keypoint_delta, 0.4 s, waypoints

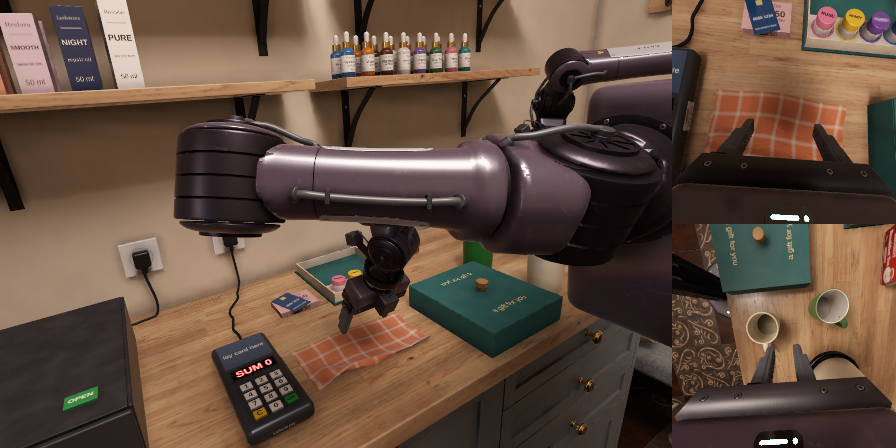R 467 254 880, -12 99 -7, -50 0 87, 25. L 24 412 639, -24 88 40, 86 1 50, 85. Base. Camera 478, -2 32 95, 100 8 0

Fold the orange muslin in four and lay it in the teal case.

R499501500 L487547496508499501504502508 B500500500
